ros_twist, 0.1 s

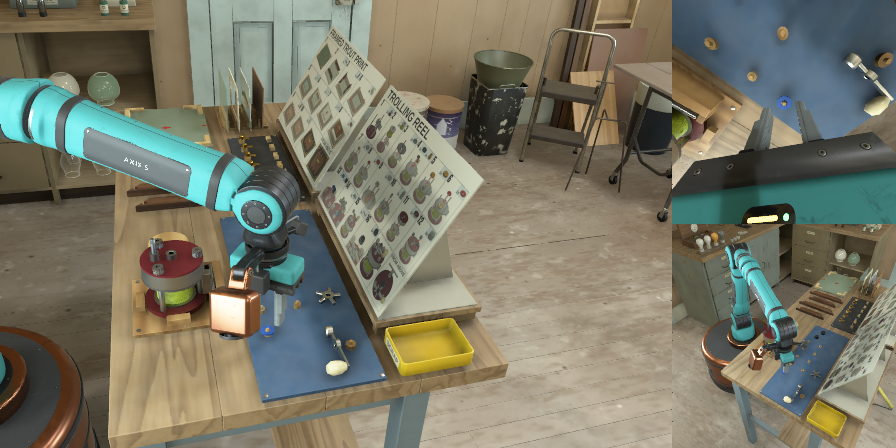R 520 -580 47, 0 0 -100, 55 -84 0, 33. Camera 113 -1252 742, 53 65 -54, 80 -60 6

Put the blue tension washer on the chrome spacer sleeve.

twist: {linear: {x: -0.001, y: 0.000, z: -0.072}, angular: {x: 0.00, y: 0.00, z: 0.00}}
gripper: {position: 0.033}
